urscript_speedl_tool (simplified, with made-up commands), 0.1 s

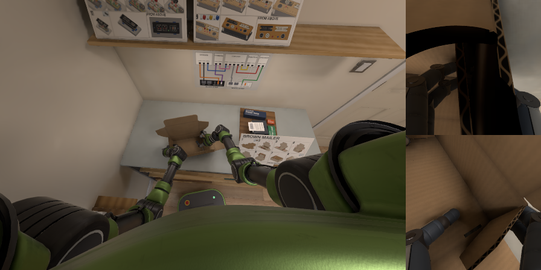R -37 939 467, -64 63 43, 27 -34 90, 54, tips 0 -29 143, 12 43 146, -12 43 147. L -238 938 391, -12 79 60, -98 0 -20, 31, tips 0 21 145, 12 -32 148, -12 -22 146. Base. Camera 965, 0 88 47, 100 0 0

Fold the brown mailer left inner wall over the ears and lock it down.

right: speedl(in_tool([0.000, 0.000, 0.000, 0.00, 0.00, 0.00]), a=5)
right: rq_move(137)
right: set_thumb([0.000, 0.000, 0.000])
right: set_index([0.000, 0.000, 0.000])
right: set_middle([0.000, 0.000, 0.000])
left: speedl(in_tool([-0.003, 0.003, 0.000, 0.01, 0.02, 0.01]), a=5)
left: rq_move(192)
left: set_thumb([0.000, 0.000, 0.000])
left: set_index([0.000, 0.021, -0.002])
left: set_middle([0.000, 0.000, 0.000])
set_base([0.000, 0.000, 0.00])
